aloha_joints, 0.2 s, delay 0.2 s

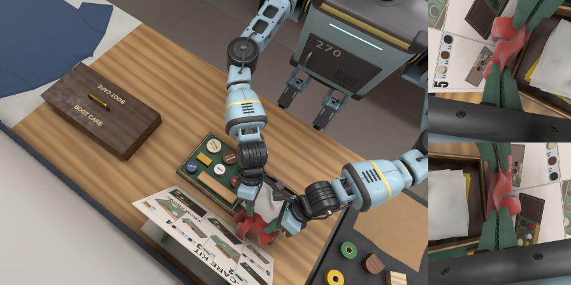R joints 100 5 -90 48 -97 46 -57, 705 22 126, 44 42 -80, 86 6 51, 2. L joints 110 16 -111 59 91 -41 -43, 716 96 124, 49 -25 -83, -87 -6 -49, 3. Torso joints 465. Base. Camera 924 -26 969, -37 -19 -91, -56 82 6
[1.927, 0.282, -1.946, 1.027, 1.592, -0.708, -0.757, 0.02, 1.739, 0.092, -1.569, 0.845, -1.685, 0.803, -0.992, 0.02, 0.465, 0.000, 0.000, 0.000]

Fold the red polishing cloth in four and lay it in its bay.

[1.996, 0.353, -2.035, 1.248, 1.484, -0.662, -0.548, 0.05, 1.755, 0.196, -1.625, 1.102, -1.797, 0.792, -0.775, 0.00, 0.464, 0.000, 0.000, 0.000]
